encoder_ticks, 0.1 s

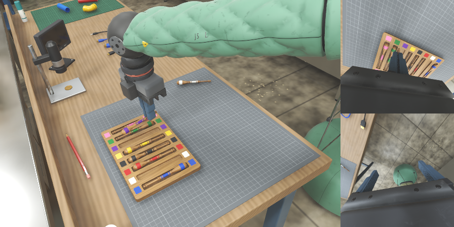R joints 90 23 -64 100 94 -115 77, 725 13 224, 0 0 -100, 0 -100 0, 110. L joints -47 118 36 89 112 -77 -109, 778 606 57, -3 -4 -100, -83 56 0, 3. Torso joints 460. Camera 548 1073 501, 26 -71 -66, -96 -27 -9
3068,2308,1321,3182,3115,734,2929,110,1515,3395,2461,3057,3323,1167,807,3,460

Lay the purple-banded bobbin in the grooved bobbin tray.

3068,2308,1321,3182,3115,734,2929,110,1507,3383,2466,3046,3313,1158,679,0,460
